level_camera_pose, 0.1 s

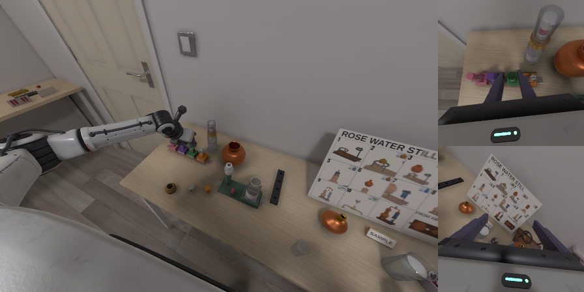R 573 285 -2, 27 55 79, 91 -41 -2, 128. L -142 506 516, 15 85 50, 95 0 -30, 36. Base. Head 20 46. Camera 1341, 0 72 70, 100 0 0
R643571249527555579591459498128 L465627379515585550595500470036 B500500500 E500500

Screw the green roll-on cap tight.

L465627379507596528597500474036
